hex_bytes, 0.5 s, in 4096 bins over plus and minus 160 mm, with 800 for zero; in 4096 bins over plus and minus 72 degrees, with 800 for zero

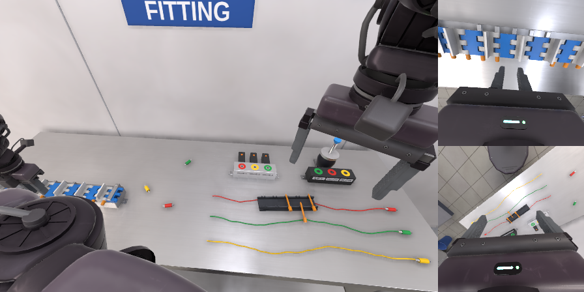R 179 228 184, 0 100 0, -82 0 57, 110. L -622 560 366, 0 100 0, 100 0 -8, 27. Base. Camera 671, 0 69 72, 100 0 0

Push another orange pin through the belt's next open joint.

8007F9800800800800000885EF27C18027FD7E4C04800800800
